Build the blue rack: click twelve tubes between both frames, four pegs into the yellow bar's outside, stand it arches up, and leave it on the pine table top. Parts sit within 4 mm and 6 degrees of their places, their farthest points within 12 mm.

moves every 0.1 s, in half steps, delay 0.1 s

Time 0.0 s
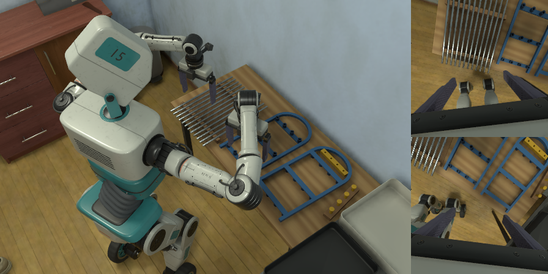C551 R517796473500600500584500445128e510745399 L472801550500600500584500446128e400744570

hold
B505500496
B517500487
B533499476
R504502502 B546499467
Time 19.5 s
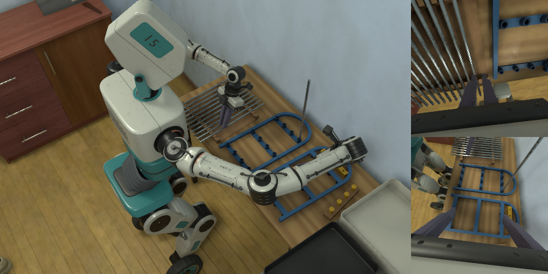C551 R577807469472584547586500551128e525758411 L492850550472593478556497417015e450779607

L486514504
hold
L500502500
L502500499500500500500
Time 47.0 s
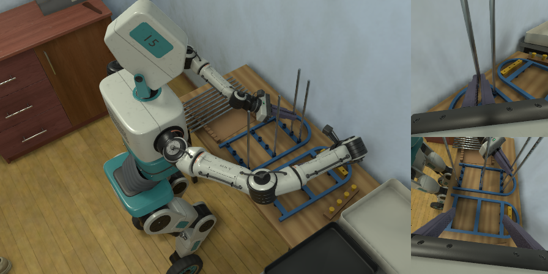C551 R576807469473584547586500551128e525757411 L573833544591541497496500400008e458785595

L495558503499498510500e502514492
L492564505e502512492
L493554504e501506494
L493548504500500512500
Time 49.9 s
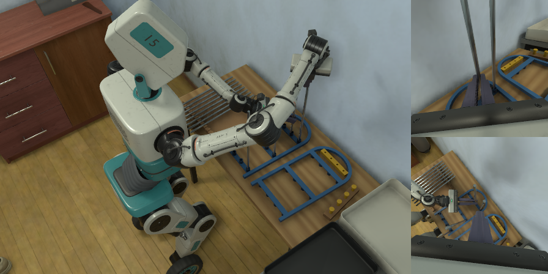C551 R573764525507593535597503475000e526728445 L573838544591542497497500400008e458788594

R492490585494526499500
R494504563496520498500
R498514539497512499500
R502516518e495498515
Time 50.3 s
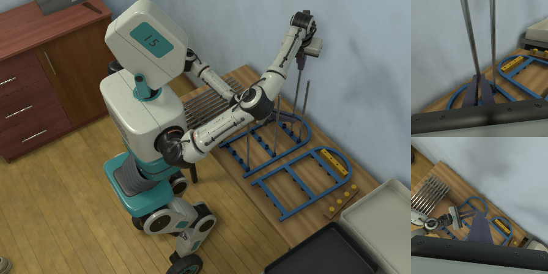C551 R571762543513595528590500457000e523724466 L573838544591542497497500400008e458788594

R500514504e500498496
R499508498
R499508498500500500500
hold
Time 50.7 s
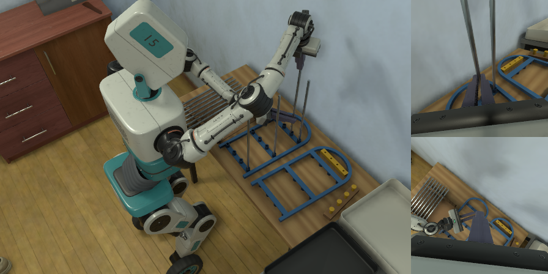C551 R571764546514595528589500455000e523724467 L573838544591542497497500400008e458788594

hold
R502512499
R502516499
R502526499498500501500
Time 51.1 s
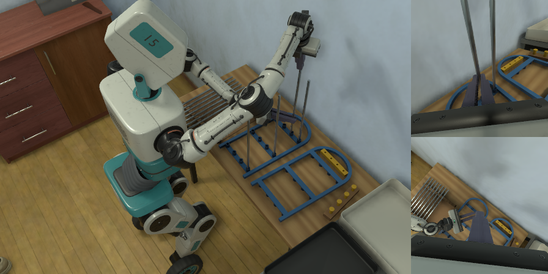C551 R571764546514595528589500454000e523724467 L573838544591542497497500400008e458788594

R502536499
R503548498495500503500
R505560497
R508574497491500508500
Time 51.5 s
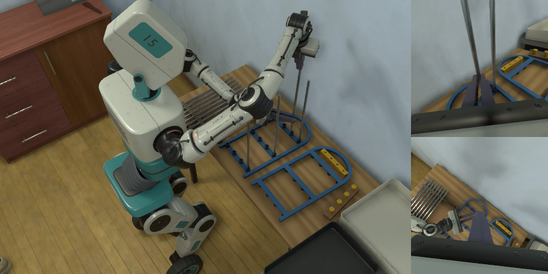C551 R571764546516594529589499454000e523724466 L573838544591542497497500400008e458788594

R510586496489500509500
R510592496487498510500
R508506502498500501510 L506506501
R509506504500500500505
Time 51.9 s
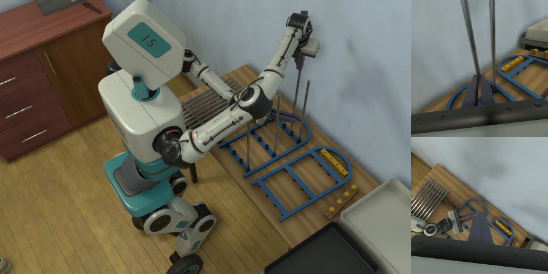C551 R571764545515595528589499454000e524725466 L573838544591542497497500400008e458788593

R507508507503500501500
hold
hold
R502498499
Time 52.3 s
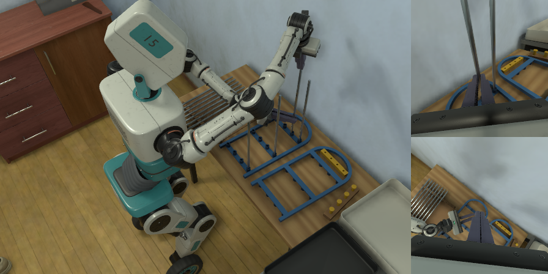C551 R572764546516594529589499454000e524725466 L573838544591541497496500400008e458788594

R501488497
R501472490501496502500
R502466477503492501540e494486487
R504480450504486500540
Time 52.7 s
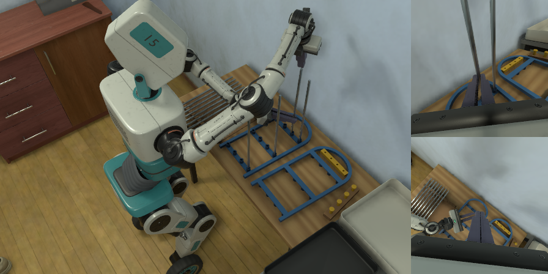C551 R572760545514594530590500456000e523725467 L573838544591541497496500400008e458788594

R506500426504478500540
R507518409507472500540 L501504502
R507526401507470500540 L501500502
R507532401507470500540e510536399 L504494502500500500500
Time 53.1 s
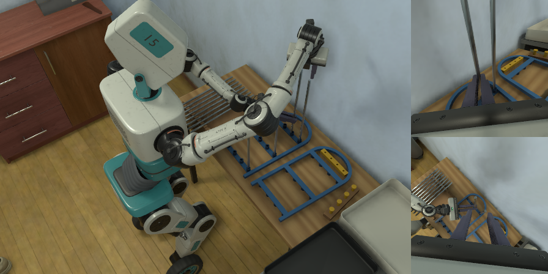C551 R573761528509593536596501472052e526726450 L574838544591542497496500400008e458788594

R507536401507468503540e502536412 L506490501
R505540402507468503540 L506490501
R505546405507468500527 L504492500
R507552409507468500500
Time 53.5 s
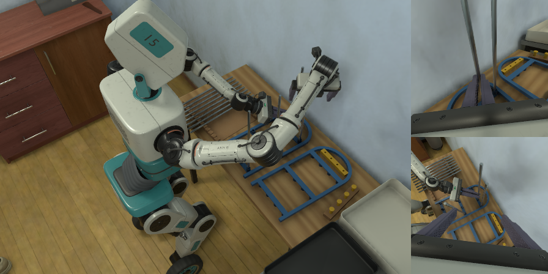C551 R574769506499590543600503496128e527735429 L575836544591542496496500400008e458787594

R507558413506468501500
R506566419506470501500
R505574424507470500500
R503580430508468502500e494536471
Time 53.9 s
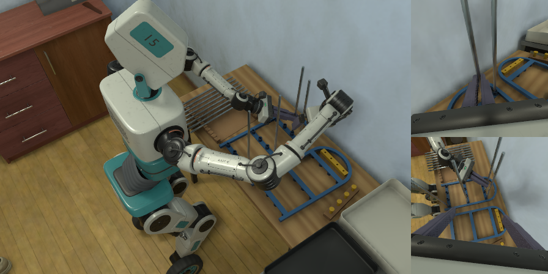C551 R576782487488588547598503520128e526746416 L575836544591542496496500400008e459786593

R503582437506468501500e496530482
R504584446506470501500e498530489
R503580451506472501500
R501562464504478500500
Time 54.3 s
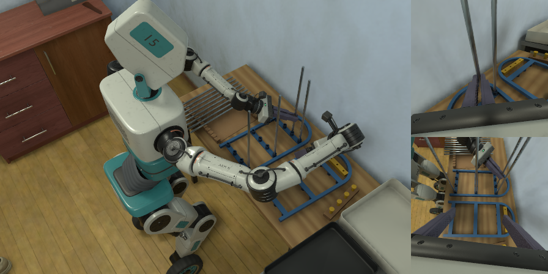C551 R576801473475585547590502543128e525754411 L575836544591542497496500400008e459786594

R501540478503486498500
R499518491
hold
hold
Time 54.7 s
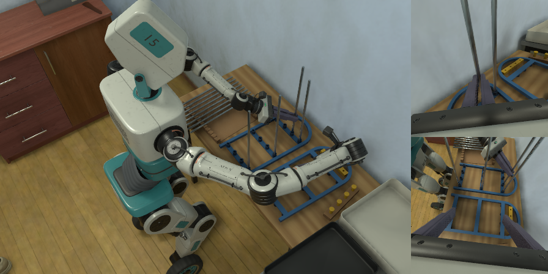C551 R576808469472584547586501551128e525758411 L575836544591542497496500400008e459786593

hold
hold
L497502499
L496504498
L496504498
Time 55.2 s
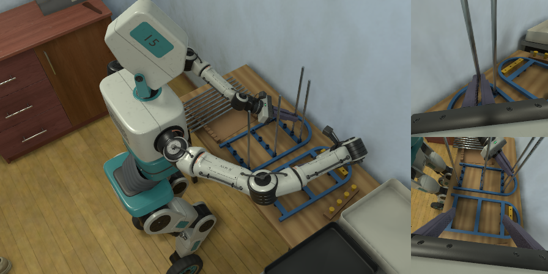C551 R576808469472584547586501551128e525758411 L574836544591542496496500400008e459787594

L496508498
L497516499
L500522500
L500526500501500502500
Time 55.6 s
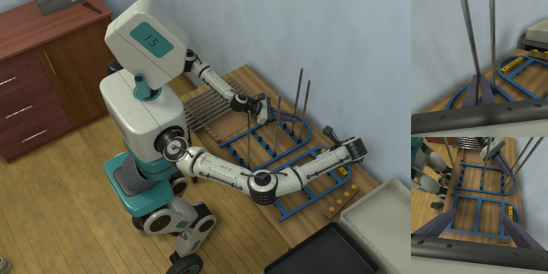C551 R576808469472584547586501551128e525758411 L574838544591542497496500400008e458788593

L497532499500500504500
L496530500499500506500
L496526500e501500497
L497530502500500507500e502498496
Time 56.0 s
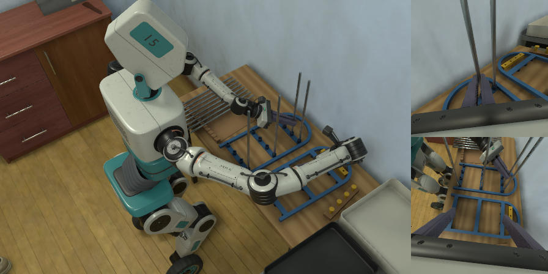C551 R576808469472584547586500551128e525758411 L574843544590543497496500400008e458791592

Le501508494
L494532501
hold
hold
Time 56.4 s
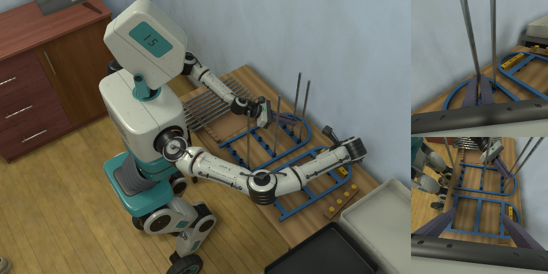C551 R576808469472584547586500551128e525758411 L574843544591542496496500400008e458791592

L498516501500500504500
L498504501501500502510e503492501
L500500500500500500507
L500500500
hold
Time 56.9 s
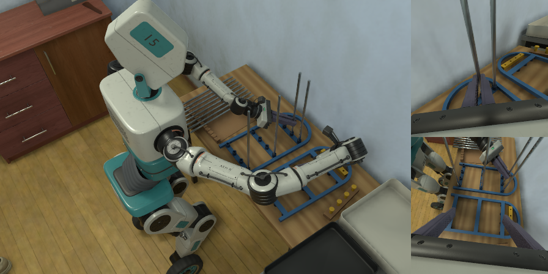C551 R576808469472584547586501551128e525758411 L574843544591542497496500400008e458791592

hold
hold
hold
hold
L484500501499500503500
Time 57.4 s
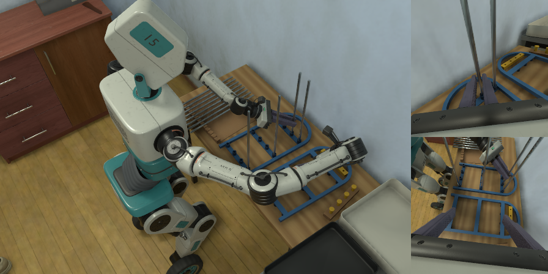C551 R576808469472584547586501551128e525758411 L574843544590543497496500400015e458791592

L466500502
L449504508498496508500
L436506511494494518500
L432508516491492527500e490462532
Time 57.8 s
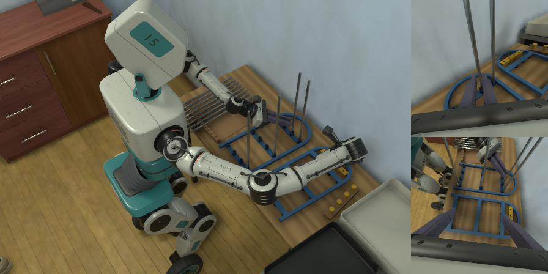C551 R576808469472584547586501551128e525758411 L567843545589546497497499400015e455790597

L432510519490488532500e492454529
L432512519492488536500e493454523
L431512517490488537500e490456522
L431512517490488537500
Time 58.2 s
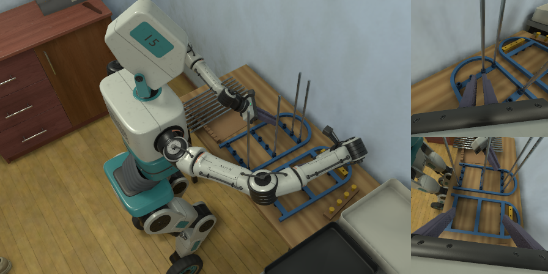C551 R576808469472584547586501551128e525758411 L552845549577564500506492400015e453781603

L430510520490488537500
L431508517489488535500
L431508517489488535500
L430508516490488537500
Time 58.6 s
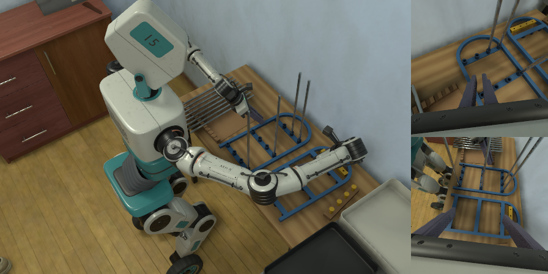C551 R576808469472584547586501551128e525758411 L536847552557582500518488402015e450775608

L431506517490488537500e490482511
L431508517489488535500e489482512
L431506517489488535500
L430506516491488534500
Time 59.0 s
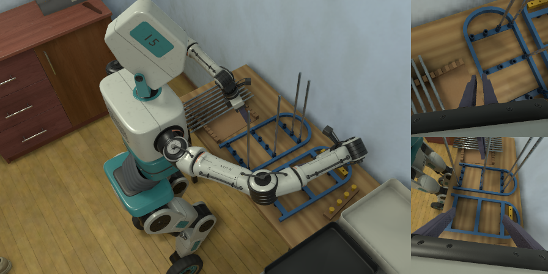C551 R576808469472584547586501551128e525758411 L521848556534594497530486406015e447771611

L430504516491488534500
L430504516490488537500
L430504516490488537500
L430504513489488535500
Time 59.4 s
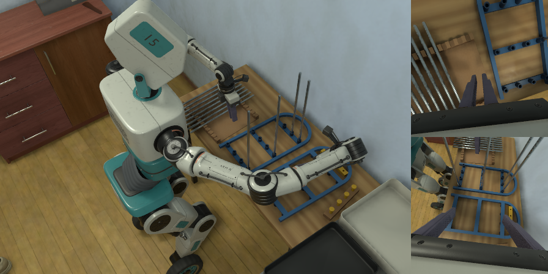C551 R576808469472584547586501551128e525758411 L505849560508599491542489410015e443771614

L431502515491488534500
L430502516491488534500
L430502513489488535500
L439506512491490531500
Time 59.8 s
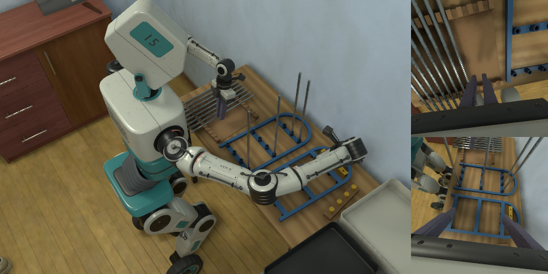C551 R576808469472584547586501551128e525758411 L489850563483597483553494415015e440773617

L450510510493492526500
L466512507496494517500e495504503
L483512503498498508500
L496508500
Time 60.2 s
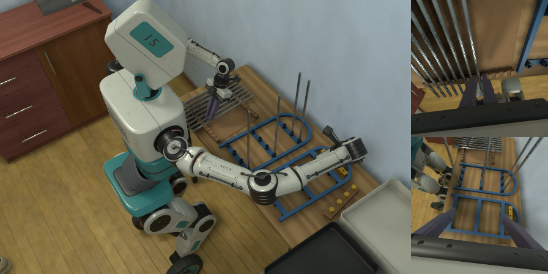C551 R576808469472584547586501551128e525758411 L478852565467591476559500419015e437775618

hold
hold
hold
L501510502
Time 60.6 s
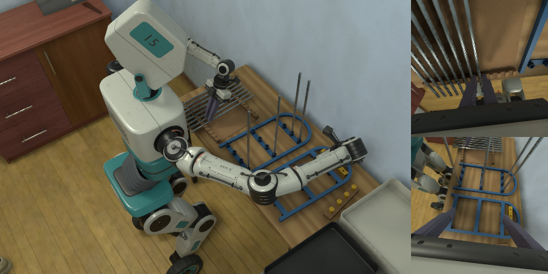C551 R576808469472584547586501551128e525758411 L477853565465590475559500419015e437776618

L501522502
L501532502
L501536502
L501530502
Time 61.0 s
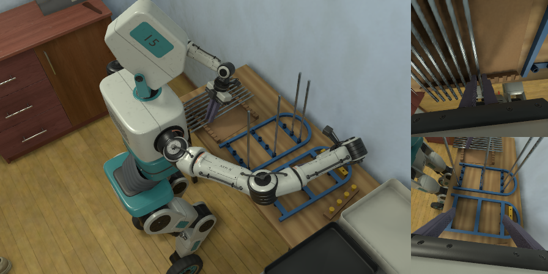C551 R576808469472584547586501551128e525758411 L478858565465590475559500419015e437778618

L500520500
L500510500
hold
hold
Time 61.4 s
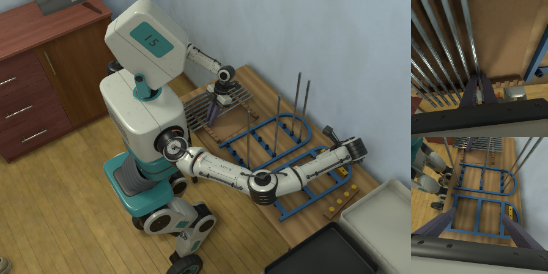C551 R576808469472584547586501551128e525758411 L478862565465591475559500419015e438781617

L500500500500500500485
hold
hold
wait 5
L500488500
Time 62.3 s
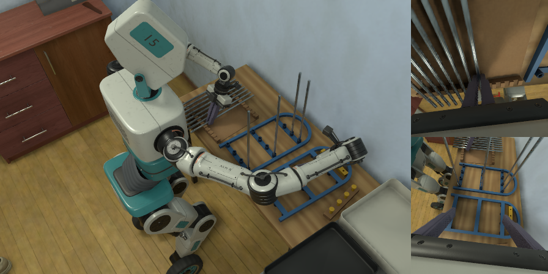C551 R576808469472584547586501551128e525758411 L478862565465591475559500419008e438781617

L502474499501500497500
L508458495502502492500
L519448488503504486500
L531446481506508480500
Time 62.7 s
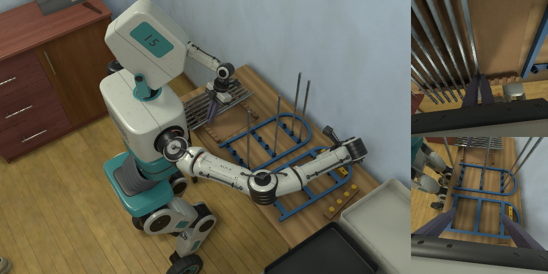C551 R576808469472584547586501551128e525758411 L479856565468592476558499419008e437778618

L540450477509510473500e511462495
L545456474511510469500e511460495
L549460472510508468500e512464493
L549464472510510468500
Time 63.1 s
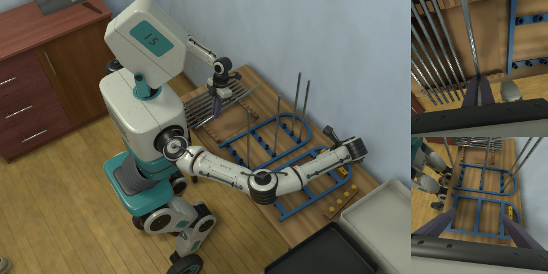C551 R576808469472584547586500551128e525757411 L487845560485598484552494415008e439770617

L550466471510510468500
L549472469510510468500
L550476471509510466500
L551478473510510468500
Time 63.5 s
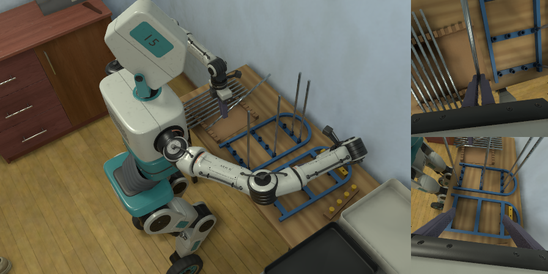C551 R576808469472584547586501551128e525758411 L498838554509599493543490410008e442764615

L551480473510508468500
L552482470512508467500
L551480468512510467500
L552478470512510467500e523486476
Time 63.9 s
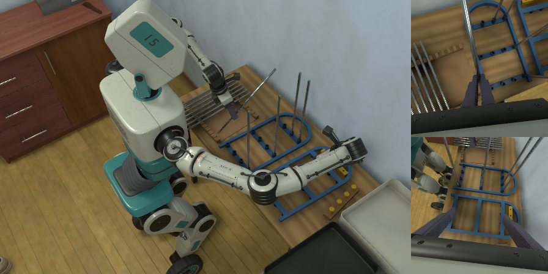C551 R576808469472584547586501551128e525758411 L509834547533594500534488407008e447762611

L550480471510510468500e521490477
L551480468510510468500e523496476
L551480468510510468500
L551482468512510467500
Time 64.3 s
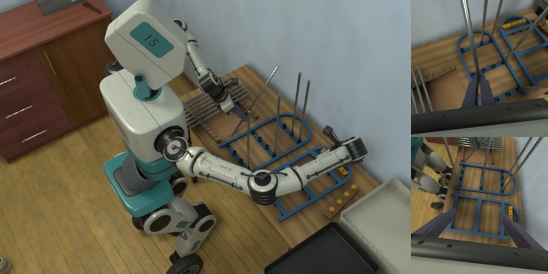C551 R576808469472584547586501551128e525758411 L521829541556583504524489403008e452760605

L551482468512510467500
L551486468510508468500
L552490470510508468500e526516463
L552498470512510467500e524520464
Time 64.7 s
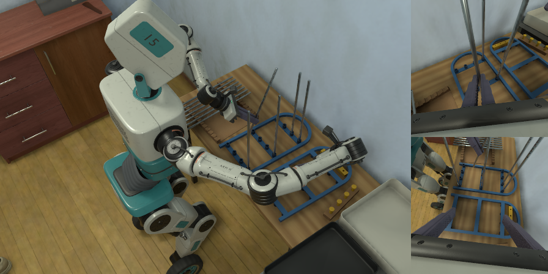C551 R576808469472584547586501551128e525758411 L532825533575566506514493401008e458762598

L549504472510510468500
L537514477507508474500
L525520484506506482500
L514518492504504491500
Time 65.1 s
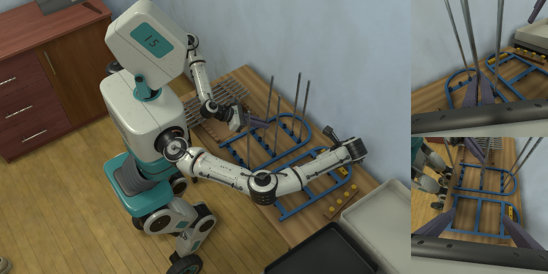C551 R576808469472584547586501551128e525758411 L542827527588547505507498400008e463769591

L505514497
hold
L500502500500500500500
hold
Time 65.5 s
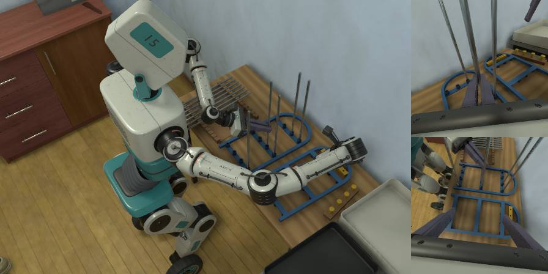C551 R576808469472584547586501551128e525758411 L544830526590543504505500400008e463772590

hold
L499506503
L499514503
L499522503e501508497
L498528501e501514494
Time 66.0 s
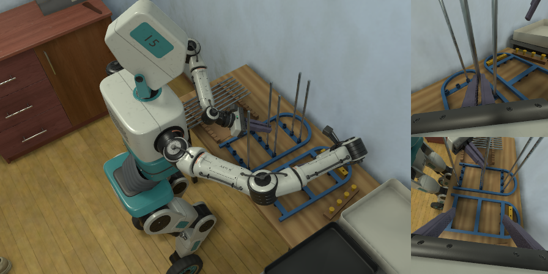C551 R576808469472584547586501551128e525758411 L544831526590543504505500400008e463773590

L497532499e501516494
L496534500499500503500
L497526502500500504500
L497524502501500506500
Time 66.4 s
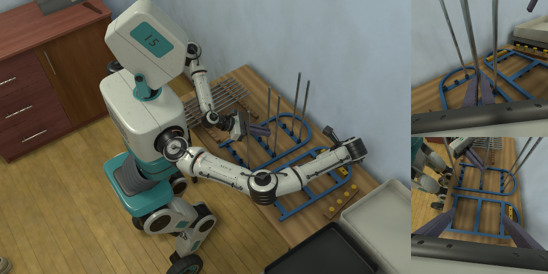C551 R576808469472584547586501551128e525758411 L544837527590543504505500400008e463776589

L497524502
R503502501 L494524501
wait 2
L498512501499500503500
L500502500500500500510
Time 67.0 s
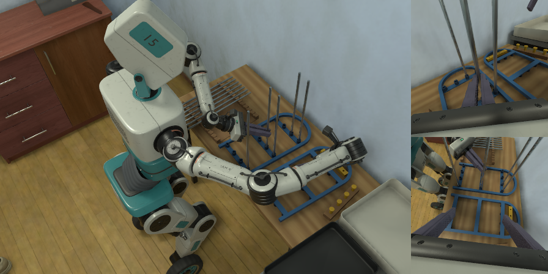C551 R576808469472584547586500551128e525758411 L544838527590543504505500400008e463777589

L500500500500500500507
hold
hold
hold
